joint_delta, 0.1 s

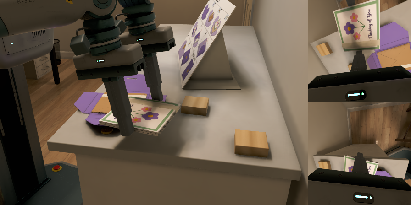R joints 95 46 -91 111 83 -86 -28, 621 -234 904, 21 0 -98, -98 -5 -21, 0. L joints 122 -2 -127 93 -67 55 173, 613 -70 904, 20 2 -98, -98 -4 -20, 0. Torso joints 603. Base. Camera 910 -693 1224, -40 81 -44, 90 43 -2

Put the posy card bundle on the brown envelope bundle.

R499500502501502503500501 L500500502500500496500501 B491500509
